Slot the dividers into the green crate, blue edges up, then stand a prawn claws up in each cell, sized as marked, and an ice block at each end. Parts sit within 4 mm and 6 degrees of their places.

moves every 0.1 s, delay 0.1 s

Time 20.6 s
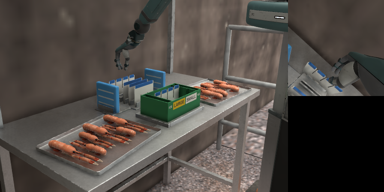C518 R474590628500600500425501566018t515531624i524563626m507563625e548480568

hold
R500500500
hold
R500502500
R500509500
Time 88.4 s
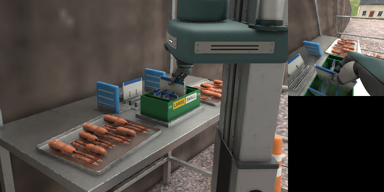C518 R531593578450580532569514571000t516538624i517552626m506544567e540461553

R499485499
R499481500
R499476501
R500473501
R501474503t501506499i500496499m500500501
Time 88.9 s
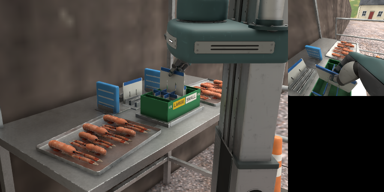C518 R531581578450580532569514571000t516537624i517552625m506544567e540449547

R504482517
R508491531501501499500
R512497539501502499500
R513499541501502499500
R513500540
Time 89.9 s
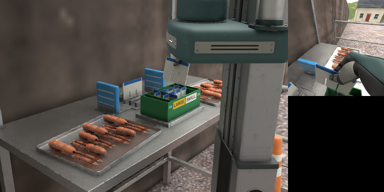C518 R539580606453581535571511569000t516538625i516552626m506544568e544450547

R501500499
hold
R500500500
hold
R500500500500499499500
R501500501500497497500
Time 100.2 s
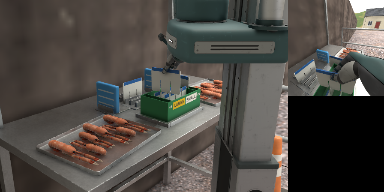C518 R523575572448577538560500580000t515539625i517553626m507544567e534450548

R498496545
R498499549
R499500547
R500500545501500500500
R500503537
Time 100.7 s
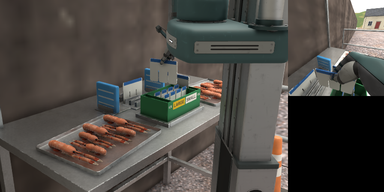C518 R522573595449577539560500580000t515539625i517553626m507544567e534448546

R501508525
R501509513t502506498
R501505504500500500500
hold
Rt501505499m500500501
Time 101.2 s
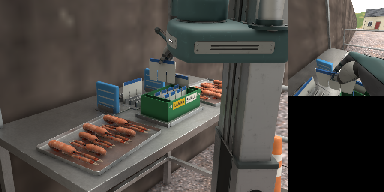C518 R522576605449577539560499580000t515540625i517553626m507544567e534451548

hold
hold
R502501501498502501500
R504502502496504503500
R505503502495504504500
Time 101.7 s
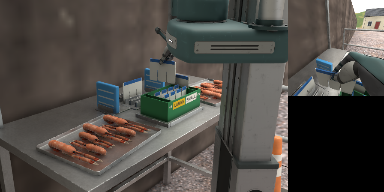C518 R522577605448577538561502579000t515539625i517553626m507544568e535451548

R504503502495504504500
R503504502497503502500
R502506501499501501500
R500507500
R500507500
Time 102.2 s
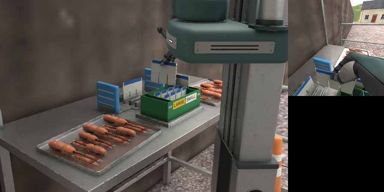C518 R524579606447576537565509575000t515539625i517553626m507544568e535452549

R500507499
R500507499
R500507500
R500506500
R500504500
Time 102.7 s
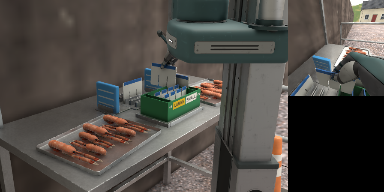C518 R524583606447576537565509575000t515539625i517553626m507544568e535456551

R500501500
hold
hold
hold
R500502500
R499504499
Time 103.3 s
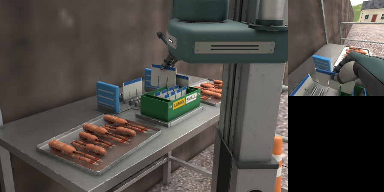C518 R524584606447576537565509575000t515539625i517553626m507544568e535456551

R499506499
R499506500
R500505500
R500505499
R500506499
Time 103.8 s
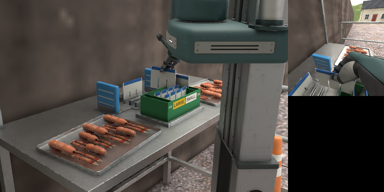C518 R523587606447576537565509576000t515539625i517553626m507544568e535459552

R500506500
R500505500
R500505500
R500505500
R500506500
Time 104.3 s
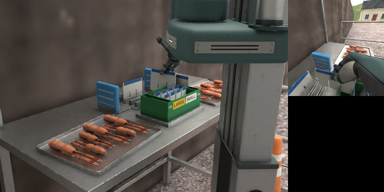C518 R523590605447576537565509576000t515539625i517553626m507544568e535462553

R500506500
R500505500
R500505500
R500506499
R500506499
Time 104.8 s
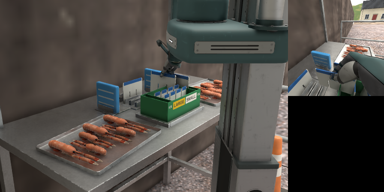C518 R523593605447576537565509576000t515539625i517553626m507544568e535465555

R500505500
hold
hold
R500500500
hold
hold
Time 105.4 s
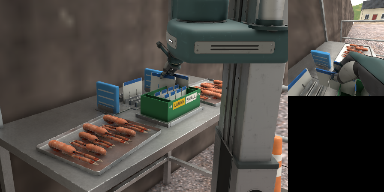C518 R523594606447576537565509576000t515539625i517553626m507544568e535466555

hold
R500500500
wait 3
Ri501496499
Rt500503499i500498499
Rt500499500i500500499
Rt500497500i500502500
Rt500495500i500504500
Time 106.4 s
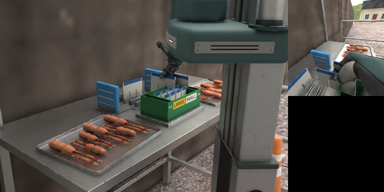C518 R523594606447576537565509576000t515539625i516554625m507544568e535466555

Rt500491500i499509500m500500502
Rt500493500i499507500
Rt500497499m500500502
Rm500500502
R500495500m499500502
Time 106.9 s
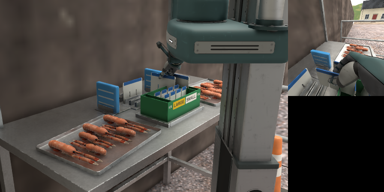C518 R523594606447576537565509576007t515531624i516562625m507544570e535466555

R500488499m499500502
R500481499m500500502
R500475500m500500502
R500475500
R499480500
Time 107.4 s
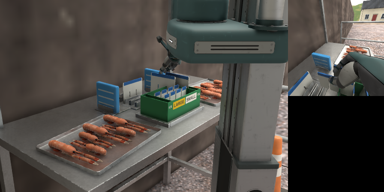C518 R523585606447576537565509576007t515531624i516563625m506544574e535456551

R499488500
hold
hold
hold
B499500504
B495500515
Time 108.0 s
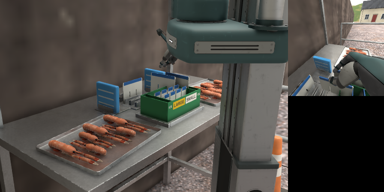C518 R523581605447576537565509576007t515531624i516563625m506544574e535453549

B489500531
B484499546
R501499500 B481499558
R499499499 B478499565
B476498570
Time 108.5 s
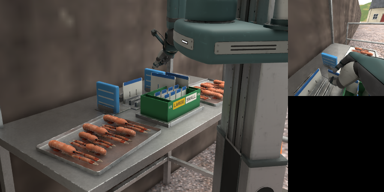C518 R511581600441576528552509585007t515531624i516563625m506544574e531453546

B476498572
R500500501500500500500 B477498569
B478499563
B481499555
R501500500 B485499544
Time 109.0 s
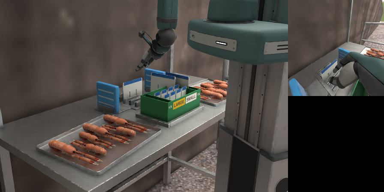C518 R493581587436576512529509595007t515531624i516563625m506544574e526453540

B490499530
B495500515
R500500500 B494500507
B486500511
R501500501 B472499523
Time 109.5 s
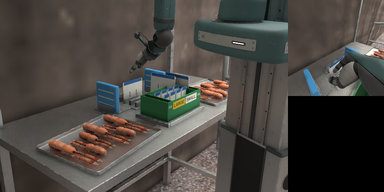C518 R488581582436576507521509597007t515531624i516563625m506544574e526453539

R502500501 B460499534
B449498540
B442497546
B438497550
B438497550
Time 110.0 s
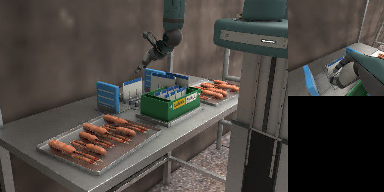C518 R496581581435576497507509599007t515531624i516563625m506544574e540453545

B440497549
B446497545
B454498537
B464499528
B476499518
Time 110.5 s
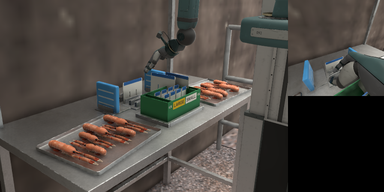C518 R505581583436576487490509599007t515531624i516563625m506544574e554453554

B490499509
R499500499
hold
hold
hold
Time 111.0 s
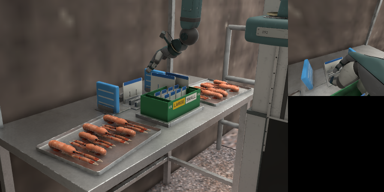C518 R505581583437576485488509599007t515531624i516563625m506544574e555453555

hold
hold
B500500500
Rt500496501i500505501m500500503
Rt499484503i501519503m499503520
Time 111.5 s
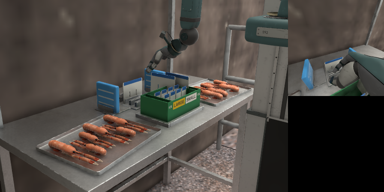C518 R505581583437576485488509599007t515531624i516563626m506544574e555453554

Rt500469501i503531501m498524542
Rt500465499i507533498m499549545
Rt501471496i506525496m501557529
Ri505513497m502535509
Rm502519500
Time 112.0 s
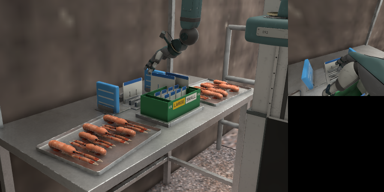C518 R506581583437576485488509599092t515492624i522603625m505595626e555453554

hold
hold
hold
hold
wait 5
R505502498503496496500t500513502i500494501m500493500
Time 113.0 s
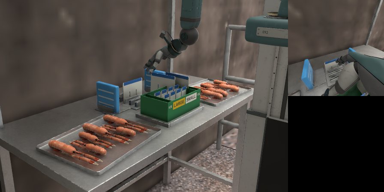C518 R506581583437576485488509599096t516487623i524605624m507606625e555453554

R511505495506492491500t500518502i500489501m500488500
R517508493509487487500t499516501i500487500m500488500
R521510492511484485500t499512500i500489500m500488500
R524510491512482483500t500512500i500489500m500488500
R525509491512480482500t500514500i500488500m500488500
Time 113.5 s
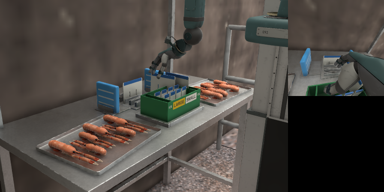C518 R516586580461591487464498593064t515509624i524588626m507588625e556452555

R525509490511480482500t500513500i500489500m500488500
R525508490511480483500t500510500i500488500m500488500
R525507491510480484500t500509500i500488500m500488500
R523506493509481485500t500509500i500488500m500488500
R518504495507485488500t500502499i500498499m500498499
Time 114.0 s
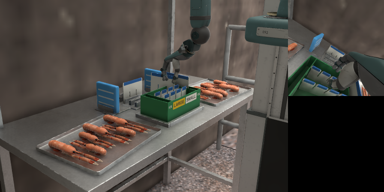C518 R530590575493600498432497573028t515526625i524569626m507569625e558451556

R513502496505489492500t501515496i499492498m500493498
R507501498502494496500t501504499i500497500m500497500
Rt502516495i499490498m499491497
Rt499496502i501500501m500499501
R500500500500500500500t500505499i500498499m500497499
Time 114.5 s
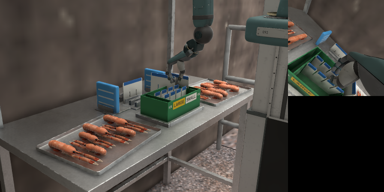C518 R534591575501600502425500566007t516539621i523560624m506561623e559450556

R500502500t499493502i501503501m500503502
R500509501t499494502m500501501
R500517502
R500520503
R500519502
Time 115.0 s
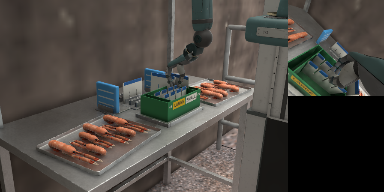C518 R534597575502600502425500566018t515530625i524563625m506563625e557456559

R500516501500500500500
R501513500
R501512500
R500511500
hold
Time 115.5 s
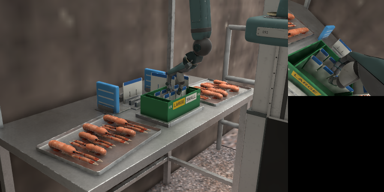C518 R535604576502600502425500566018t514530625i524563625m506563625e555464561

hold
Rt501507499i500496500m500496500
hold
Rt500506500i500496500m500496500
Rt500504500i500496500m500496500
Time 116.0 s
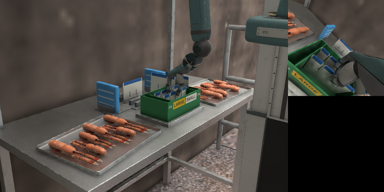C518 R534605576502600502425500566008t515536624i524559625m506559625e555464561

Rt500503500i500496500m500496500
Rt500504500i500496500m500495500
Rt500504500i500496500m500495500
Rt500499500i500496500m501500500
Rt500501499m500499499
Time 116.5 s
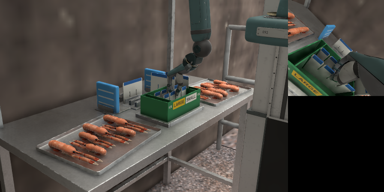C518 R534605576502600502425500566001t515539625i524554625m507554626e555464561

R500501500t500506498i499499499m500497498
Rt501508498
hold
hold
R500494500m499497499
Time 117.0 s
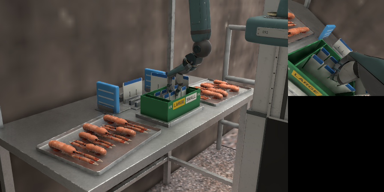C518 R534605576502600502425500566000t515540624i524554625m507555625e555464561

R500487500
R500481500
R501476500
R500470500
R500466500
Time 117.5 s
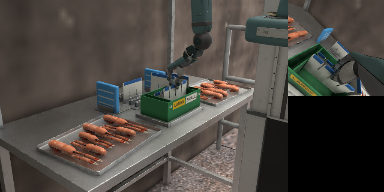C518 R534594576502600502425500566000t515540624i524554625m506555625e558453558

R500466500
R500468500
R501475499
R502483498
R501492499
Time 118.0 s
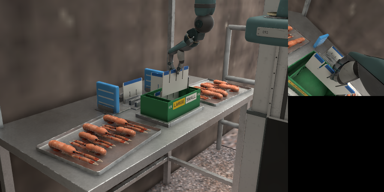C518 R535579575501600502425500566000t515540624i524555625m506554625e565439551

Rt500505498i499497499
R500500500
hold
hold
R500501499501499501500
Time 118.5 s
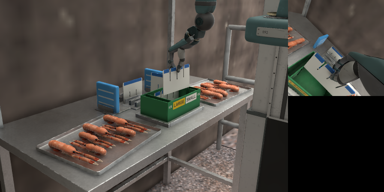C518 R535578575502600502425500566000t515540624i523555625m506554625e565438551

R500502499503498501500
R500502499503498501500
R500502498503498501500
R500503498503498501500
R500503498503498501500
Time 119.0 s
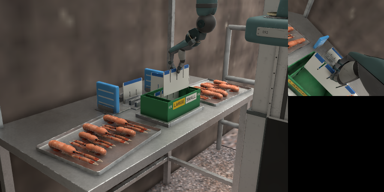C518 R535579574499600507422495563000t515540624i523555625m506554625e564440552

hold
hold
Rt499505499
hold
hold
